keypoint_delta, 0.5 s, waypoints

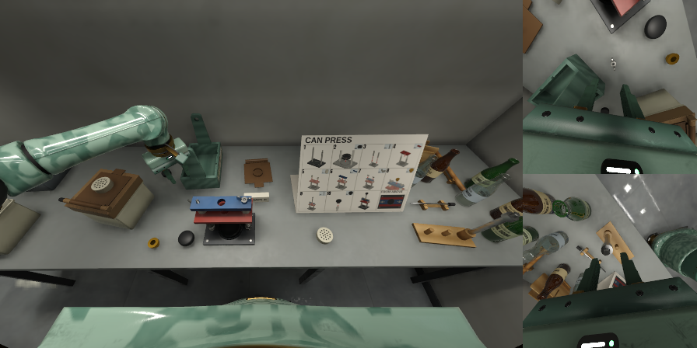R 709 414 218, -1 100 -1, -50 -1 -87, 38. L -270 467 364, 1 100 0, -75 1 -66, 40. Base. Head 0 52. Camera 1427, 0 78 62, 100 0 0

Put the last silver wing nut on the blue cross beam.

R500500500 L495623493497500499497501500 B500500500
